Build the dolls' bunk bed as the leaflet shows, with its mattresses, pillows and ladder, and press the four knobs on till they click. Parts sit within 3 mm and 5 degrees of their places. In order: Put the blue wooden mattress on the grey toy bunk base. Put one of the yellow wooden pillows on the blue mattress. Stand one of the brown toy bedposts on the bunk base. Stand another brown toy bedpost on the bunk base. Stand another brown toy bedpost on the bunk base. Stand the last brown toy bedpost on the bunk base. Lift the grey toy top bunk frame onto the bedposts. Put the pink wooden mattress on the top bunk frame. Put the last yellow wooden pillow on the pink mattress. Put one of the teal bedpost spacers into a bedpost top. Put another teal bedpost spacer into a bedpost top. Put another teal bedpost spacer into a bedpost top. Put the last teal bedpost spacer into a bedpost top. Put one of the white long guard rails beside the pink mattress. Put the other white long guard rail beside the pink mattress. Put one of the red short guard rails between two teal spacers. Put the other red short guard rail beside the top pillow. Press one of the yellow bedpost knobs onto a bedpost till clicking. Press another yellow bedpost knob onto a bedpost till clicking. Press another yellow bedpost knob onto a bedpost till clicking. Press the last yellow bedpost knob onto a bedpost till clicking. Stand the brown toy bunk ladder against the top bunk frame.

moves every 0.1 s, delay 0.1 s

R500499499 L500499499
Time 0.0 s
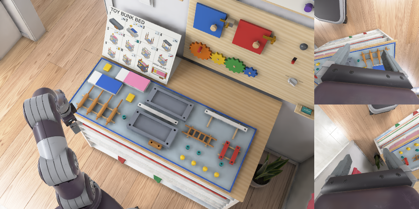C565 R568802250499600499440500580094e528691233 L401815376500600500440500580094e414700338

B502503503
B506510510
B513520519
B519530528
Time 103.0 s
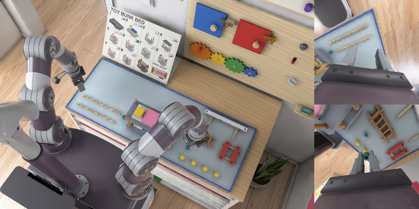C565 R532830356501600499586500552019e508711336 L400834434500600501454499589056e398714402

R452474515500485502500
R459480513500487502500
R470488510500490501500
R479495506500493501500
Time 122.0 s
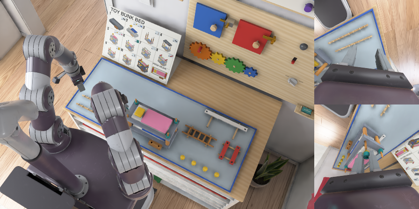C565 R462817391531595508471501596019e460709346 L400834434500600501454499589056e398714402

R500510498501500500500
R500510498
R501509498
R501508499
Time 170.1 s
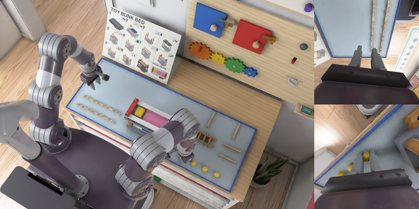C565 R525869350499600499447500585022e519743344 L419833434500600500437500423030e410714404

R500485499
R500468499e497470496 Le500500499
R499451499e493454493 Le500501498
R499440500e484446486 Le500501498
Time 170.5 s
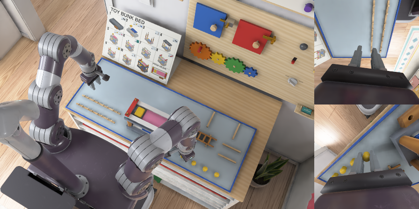C565 R526863350499600500447500585022e518737343 L419833434500600500437500423030e410714403

R497434502500498501500
R492433504500496501500
R483436509500491501500
R473443515499486501500
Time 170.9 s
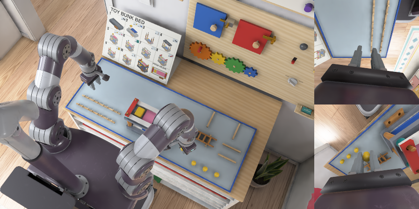C565 R523834351500600500444499583022e507714335 L419833434500600500437500423030e410714403

R460458524499479501500
R450472531500474501500
R443483534500471502500
R441489534500470502500
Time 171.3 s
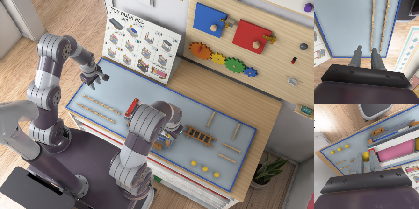C565 R507818362501600499421501561022e490703330 L419833434500600500437500422030e410714403

R440492534500470502500
R441493534501472502500
R441494534501475502500
R443496533500477502500
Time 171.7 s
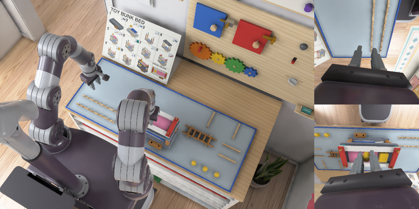C565 R483815377501600498403502524022e479702335 L419833434500600500437500423030e410714403

R449500529500481502500
R458505524501486502500
R472509515501491502500
R485512508501495502500
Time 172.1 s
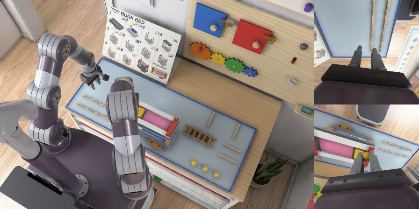C565 R464816389501600498400501500022e471706344 L419834434500600500437500423030e410714403

R494508502
R499503500500499500500
hold
R500499499
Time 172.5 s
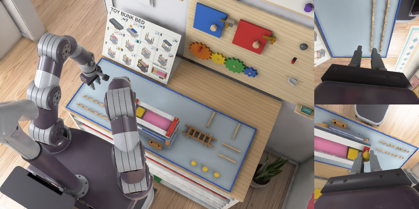C565 R462819391500600498400500496022e469708347 L419833434500600500437500423030e410714403

hold
hold
hold
R501499498
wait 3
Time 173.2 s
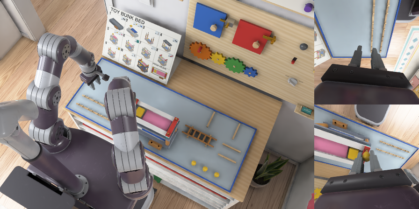C565 R462818391500600498400500496022e469708347 L419834434500600500437500423030e410714403

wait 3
R500504499501500500500
R500509499501501500500
R500510498
R500509499
R500507499
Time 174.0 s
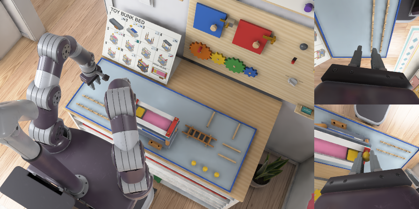C565 R462822391500600499400500497022e469710349 L419834434500600500437500423030e410714403

R500505499
R500503499
hold
hold
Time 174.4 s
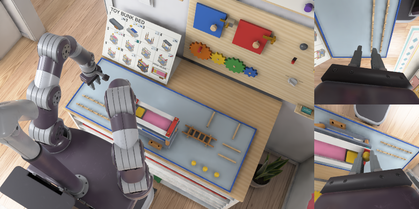C565 R462824391500600499400500497022e468711350 L419834434500600500437500423030e410714403

hold
R500502498
R500506498
R500507499
R500506500
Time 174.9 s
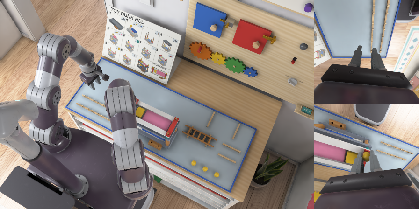C565 R462826390500600499400500497022e468712351 L419834434500600500437500423030e410714403

R501507499
R501508498
R501508498
R501507498
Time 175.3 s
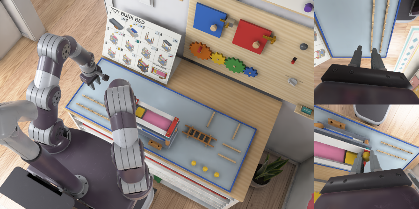C565 R462826391500600499400500497022e468712352 L419833434500600500437500423030e410714403

R501503498500500500500
R501499498
R500498498
hold
hold
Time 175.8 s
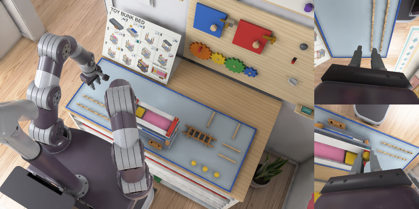C565 R462826391500600499400500497022e468712351 L419834434500600500437500423030e410714403

R500498498500500500511
hold
hold
hold
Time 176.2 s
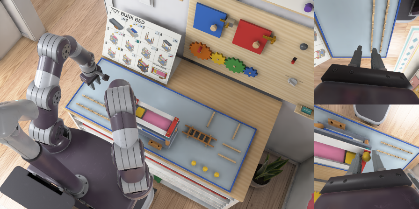C565 R462826391500600500400500497033e468712351 L419833434500600500437500423030e410714403

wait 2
R501487499
R503473498
R513464492500503500500
R527464484500507500500
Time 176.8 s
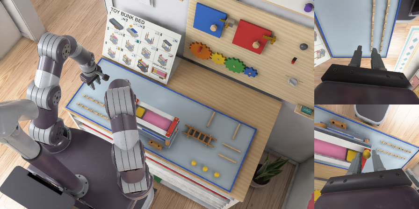C565 R462821391500600500400500497033e469709348 L419834434500600500437500423030e410714403

R541478476500512500500
R551495470499515500500
R555507468499518500500
R556512468499520499500
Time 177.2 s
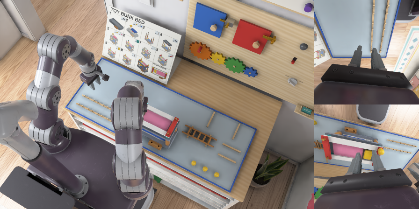C565 R477812381499600500401499512033e476702336 L419833434500600500437500423030e410714403

R555515467499521498500
R554516467500522498500
R554516468500524499500
R555515468499524499503
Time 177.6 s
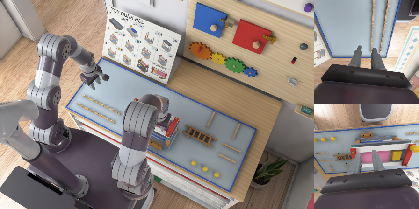C565 R497817370498600500407499537033e486702332 L419833434500600500437500423030e410714403

R555516467499524498500
R554516467499524498500
R554517467499523498500
R553518467499522499500
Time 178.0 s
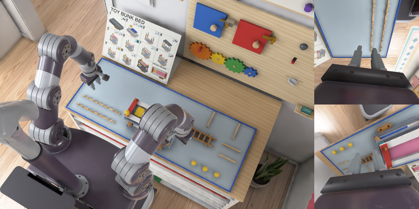C565 R519823357498600501425498567036e499706331 L419834434500600500437500423030e410714403

R553520467499520499500
R552522468498519498500
R550527469498517498500
R548531471499514499500
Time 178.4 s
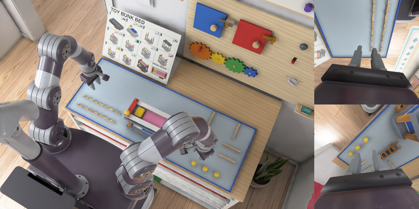C565 R540831344497600501449498586036e515714327 L419833434500600500437500423030e410714403

R543536474500511499500
R536540477499509498500
R525541483499506498500
R514538490500504498500
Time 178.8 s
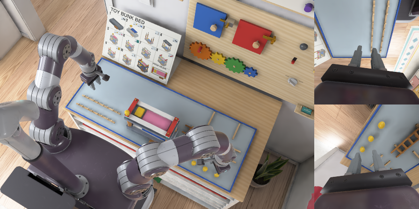C565 R561847331497600500467499595036e532728323 L419833434500600500437500423030e410714403

R506530495
R502521498
R500510499
hold
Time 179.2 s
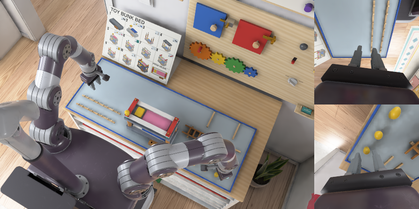C565 R565861329498600500471499596036e539739322 L419833434500600500437500423030e410714403

hold
hold
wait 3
R498499500
hold
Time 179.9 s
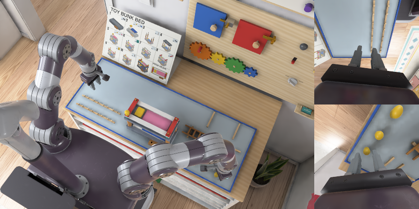C565 R565861329499600500471499596036e539740322 L419833434500600500437500423030e410714403

hold
R499499500
hold
R499500500
R499508500
R500516499500501500500
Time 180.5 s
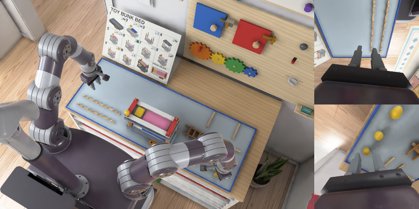C565 R565861329499600500471499596036e539740322 L419833434500600500437500423030e410714403

R500518499
R499515499
R499509500
R499503500
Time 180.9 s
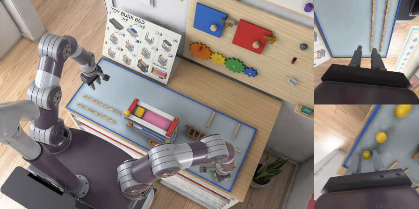C565 R565869329498600500471499596036e541746323 L419833434500600500437500423030e410714403

R499500500
hold
R499499499500500500475
hold
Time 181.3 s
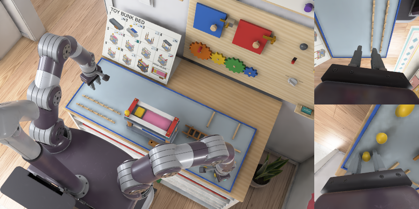C565 R565870329499600500471499596036e542747323 L419833434500600500437500423030e410714403

hold
hold
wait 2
R497488502500499500500
R494475506500498500500
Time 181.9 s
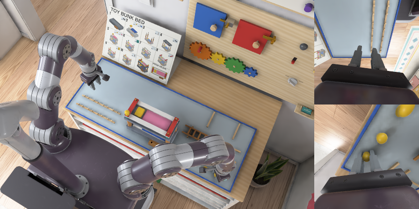C565 R565869329498600500471499596022e542747323 L419833434500600500437500423030e410714403

R486463514500495500500
R479458522500492500500
R473457529500488501500
R468460533500486501500
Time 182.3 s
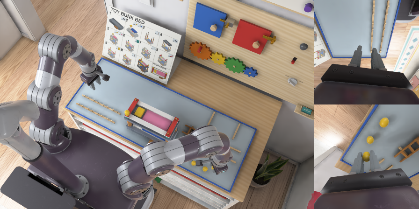C565 R559854336500600500463500593022e535735326 L419833434500600500437500422030e410714403

R466463536500485501500
R465466537500484501500
R464467538500483501500
R463468539501483502500
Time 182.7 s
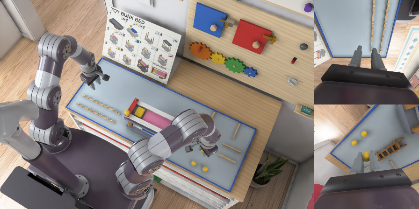C565 R545839351500600499443501582022e521721334 L419833434500600500437500423030e410714403

R463469539501482502500
R463471539500482501500
R464472538500483501500
R465474537501484502500
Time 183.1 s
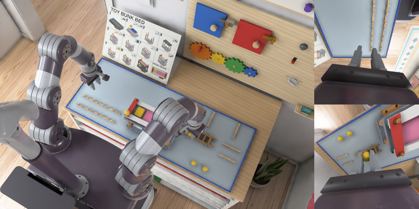C565 R531827368500600498425501566022e506712339 L419833434500600500437500423030e410714403

R469478532501486502500
R474484527501488501500
R481491520500491501500
R487497513500494501500
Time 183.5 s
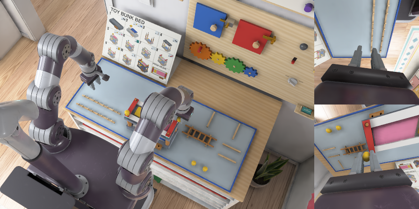C565 R519819380500600499413500550022e497709342 L419833434500600500437500423030e410714403

R494500507
hold
R499499499
hold
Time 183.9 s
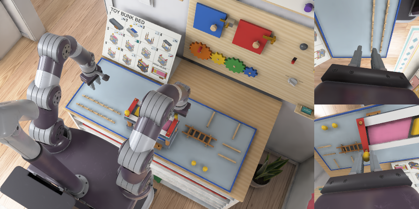C565 R517819383499600499412500547022e496709344 L419833434500600500437500423030e410714403

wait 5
R500499499
hold
R501499499
hold
hold
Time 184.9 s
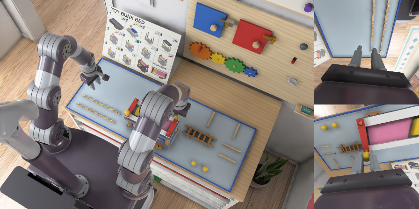C565 R517819383499600499412500547022e496709344 L419833434500600500437500423030e410714403

hold
R500504499
R500509499
R501511499501500499500
R501509499
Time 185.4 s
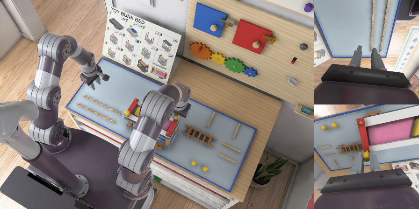C565 R518820383499600499412500547022e496710345 L419833434500600500437500423030e410714403

R500507499
R499505499
R499503499
hold
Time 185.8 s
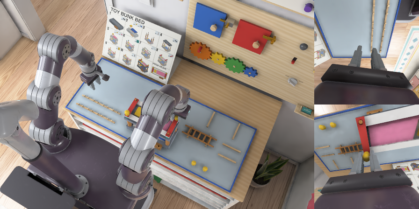C565 R518824383500600500412500547022e497712346 L419833434500600500437500423030e410714403

hold
R500496499
R500489499
R500485499
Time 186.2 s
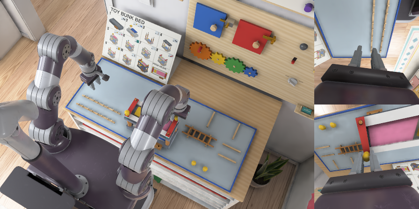C565 R518823383500600499412500547022e497711346 L419834434500600500437500423030e410714403

R499487498
hold
R500497499
hold
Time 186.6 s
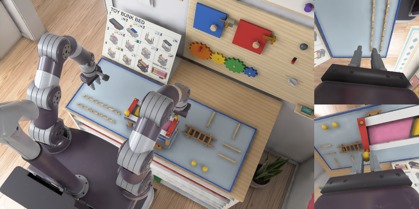C565 R518819383500600500412500547022e496709343 L419833434500600500437500423030e410714403

hold
hold
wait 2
R499504500
R498509500
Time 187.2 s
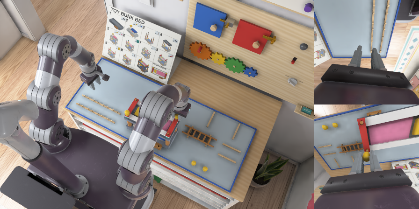C565 R518819383500600499412500547022e496709343 L419833434500600500437500423030e410714403

R498511499
R499509499
R499507499
R499505499
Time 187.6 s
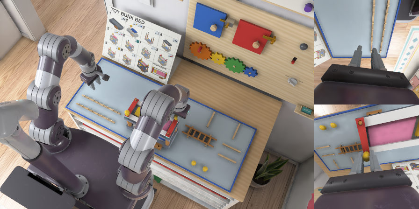C565 R517822383500600499412500547022e497711346 L419833434500600500437500423030e410714403

hold
R500500499
hold
hold
R500503499
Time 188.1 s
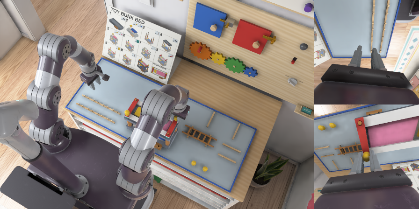C565 R517824383500600499412500547022e497712346 L419833434500600500437500423030e410714403

R500506499
R500507499
R500506499
R499507499
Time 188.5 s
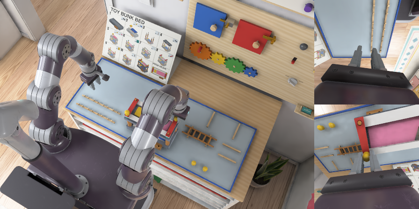C565 R517826383500600500412500547022e498713347 L419833434500600500437500423030e410714403

R500509499499500501500
hold
hold
R499503498
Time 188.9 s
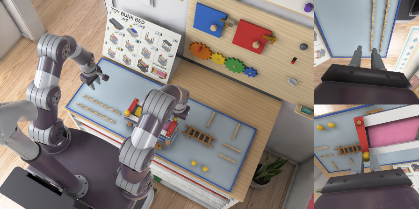C565 R517826383499600499412500547022e498713348 L419833434500600500437500423030e410714403

R499499498
hold
hold
hold
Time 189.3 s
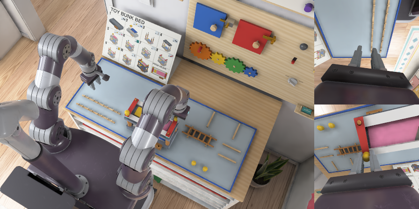C565 R517826383499600499412500547022e498713347 L419834434500600500437500423030e410714403

hold
R500499498500500500511
hold
hold
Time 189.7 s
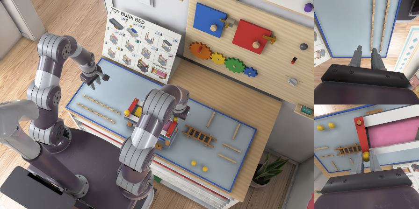C565 R517826383499600499412500547026e498713347 L419833434500600500437500423030e410714403

hold
hold
hold
R500485500
R501471497500501500500
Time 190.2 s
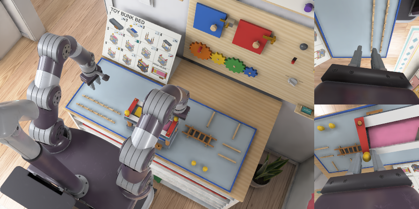C565 R517826383499600499412500547033e498713347 L419833434500600500437500423030e410714403

R509468486500506500500
R519478472500512500500
R528502463500516500500
R532527458499519500500
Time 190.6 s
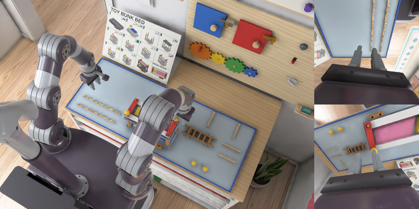C565 R521815378499600500416500554033e496706339 L419833434500600500437500423030e410714403

R533541457499520500500
R532543457499521499503
R531543456500521499500
R531543456500521499500
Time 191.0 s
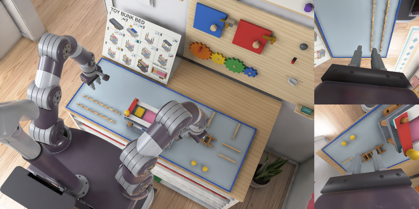C565 R536832358498600499437499578036e508713337 L419834434500600500437500423030e410714403

R530543458499520499500
R529543461499519499500
R524541466499516499500
R518536473500512498500
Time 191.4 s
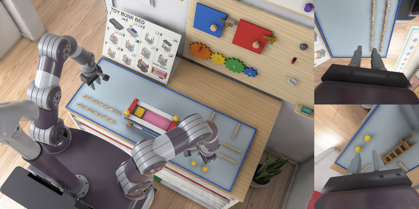C565 R548850342497600500462499592036e525726332 L419833434500600500437500423030e410714403

R511528483500508498500
R505520491
R501511496499502499500
R500503498
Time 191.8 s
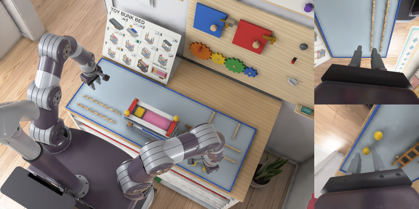C565 R552861336498600500471499596036e533736329 L419833434500600500437500423030e410714403

hold
hold
hold
hold
hold
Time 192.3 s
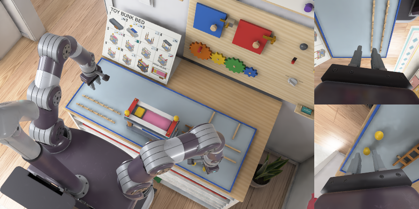C565 R552861336499600499471500596036e534737329 L419833434500600500437500423030e410714403

R499499500
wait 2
R499508500
R499517500
R499519499
R500514499
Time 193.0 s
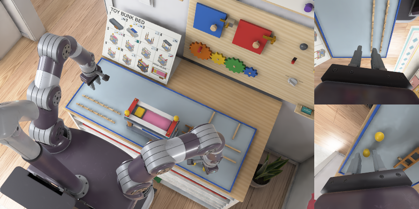C565 R551864336498600499471500596036e535741330 L419833434500600500437500423030e410714403

R500508500
R499504500
hold
hold
